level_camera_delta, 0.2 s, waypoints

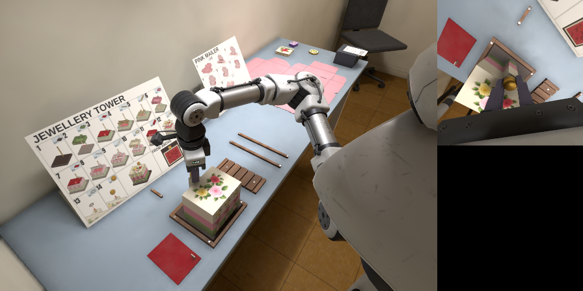R -61 583 494, 1 100 0, -25 1 97, 24. Base. Camera 1525, 1 69 72, 100 -1 0

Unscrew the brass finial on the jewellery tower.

R500500500499447501476 B500500500
